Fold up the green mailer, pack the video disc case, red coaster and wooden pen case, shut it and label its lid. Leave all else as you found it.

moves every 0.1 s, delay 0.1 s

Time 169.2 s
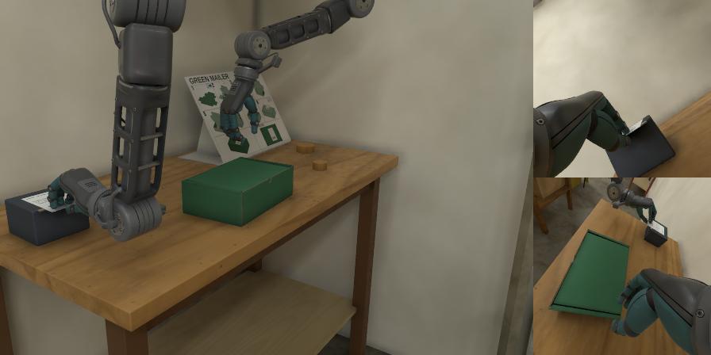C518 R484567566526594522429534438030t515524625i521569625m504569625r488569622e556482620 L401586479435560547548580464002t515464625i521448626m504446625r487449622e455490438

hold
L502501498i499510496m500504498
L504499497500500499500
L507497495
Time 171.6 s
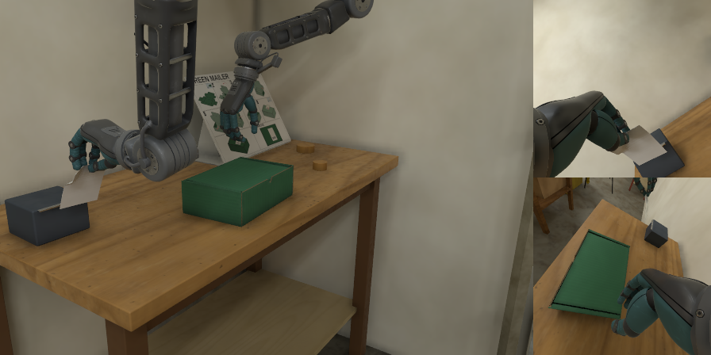C518 R484567566526594523430534437030t515524625i521569625m504569625r488569622e556482623 L421561466441569541557572460000t515460624i522449625m504447625r487451621e469461415

B499465540
B499480523
Lt502491497m501504498r500501500
hold
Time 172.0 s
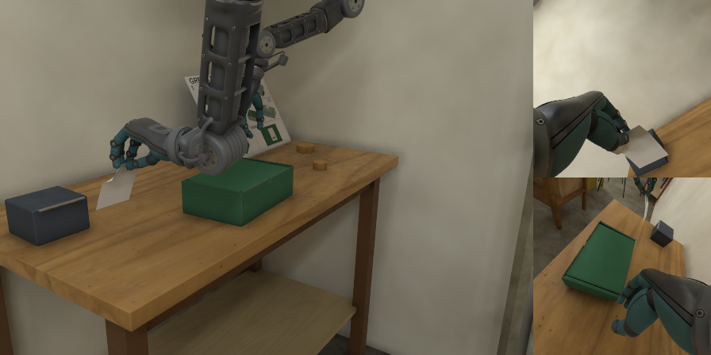C518 R489567578523594526437535430030t515524625i521569625m504569625r488569622e553482641 L436562472437570535561572466000t515460624i522449625m504447625r487451621e489461425

hold
hold
hold
hold
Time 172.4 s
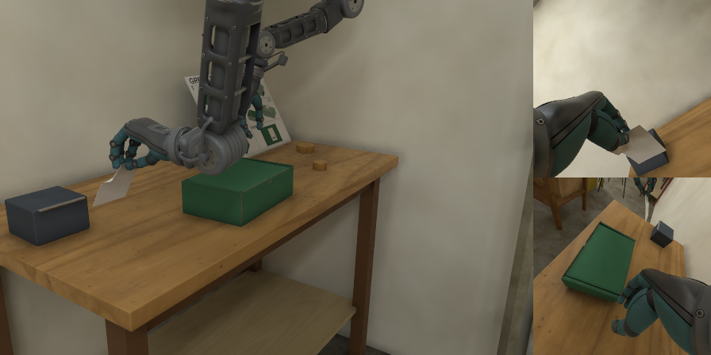C518 R488567577523594525437534430030t515524625i521569625m504569625r488569622e553482640 L435562471437569535561572466000t515460624i522449626m505447624r487452621e488461424

L508498512499500499500
L517496526499500498500
L526495539498500497500
L530494544498500496500
